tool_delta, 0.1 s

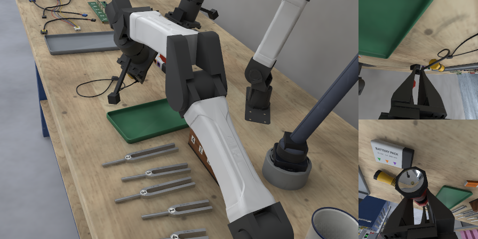R 49 458 1085, -30 95 -11, 80 19 -57, 32. L -56 506 947, 25 69 68, -87 -15 48, 12. Camera 567, 6 55 83, 99 -10 0

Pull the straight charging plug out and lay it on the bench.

R500500500500500500490 L507483518504505507490
